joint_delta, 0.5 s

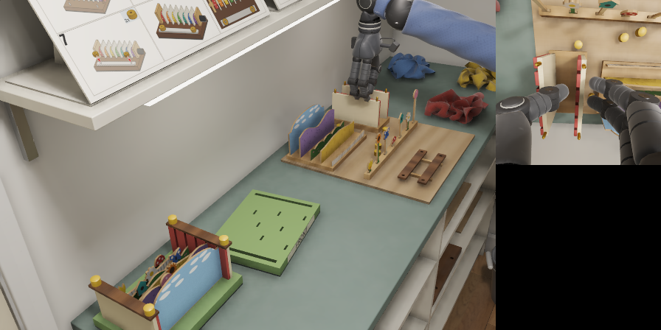R joints 30 19 36 72 -10 -106 -90, 758 -759 949, 1 1 -100, 51 86 1, 28, tips 0 -26 177, 15 25 178, -15 25 178. Torso joints 943. Base. Camera 917 692 1595, 12 -84 -52, -99 -9 -7

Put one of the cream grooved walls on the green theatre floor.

R472541581499490499479501t500500500i500500500m500500500 B507528550
